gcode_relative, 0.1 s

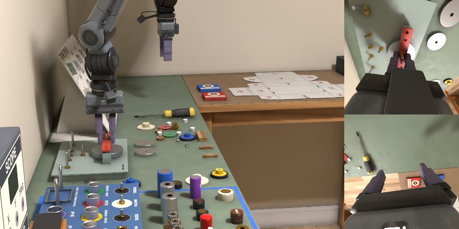R 138 -223 179, 1 3 -100, 6 -100 -2, 94. L 337 374 67, 0 0 -100, -100 -2 0, 21. Base. Camera 267 1793 526, -7 -96 -27, -100 8 -2

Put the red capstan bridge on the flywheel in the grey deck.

T2 G91 G1 X-0.1 Y0.0 Z-2.3 A0.0 B0.0 C0.0 S0.1
